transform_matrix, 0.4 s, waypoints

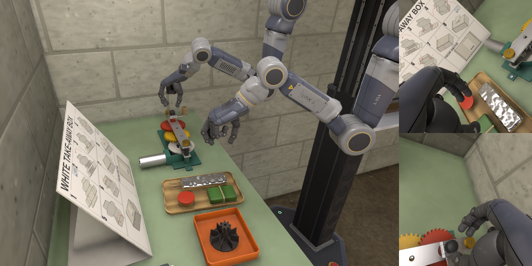R 476 -334 164, 0 0 -100, 69 -72 0, 31, tips 15 24 125, 24 70 125, 6 70 125, -10 40 66, -22 39 60. L 458 5 183, 0 0 -100, -89 46 0, 40, tips 16 -19 124, 24 -74 125, 6 -74 125, -10 -40 66, -21 -39 60. Base. Camera 821 571 601, -39 -76 -51, -89 45 1
right matrix: 0.724 0.689 -0.001 0.476 0.689 -0.724 0.002 -0.334 0.000 -0.002 -1.000 0.164; gripper: 0.031; thumb: 0.015 0.024 0.125; index: 0.024 0.070 0.125; middle: 0.006 0.070 0.125; ring: -0.010 0.040 0.066; little: -0.022 0.039 0.060
left matrix: -0.462 -0.887 0.000 0.458 -0.887 0.462 -0.001 0.005 0.001 -0.001 -1.000 0.183; gripper: 0.040; thumb: 0.016 -0.019 0.124; index: 0.024 -0.074 0.125; middle: 0.006 -0.074 0.125; ring: -0.010 -0.040 0.066; little: -0.021 -0.039 0.060
base: 0.000 0.000 0.000

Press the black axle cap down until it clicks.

right matrix: 0.725 0.689 -0.001 0.445 0.689 -0.725 0.002 -0.335 0.001 -0.002 -1.000 0.191; gripper: 0.045; thumb: 0.015 0.017 0.125; index: 0.024 0.077 0.125; middle: 0.006 0.077 0.125; ring: -0.010 0.041 0.066
left matrix: -0.466 -0.885 0.000 0.458 -0.885 0.466 0.001 0.005 -0.001 0.001 -1.000 0.183; gripper: 0.039; thumb: 0.015 -0.019 0.124; ring: -0.010 -0.039 0.065
base: 0.000 0.000 -0.001
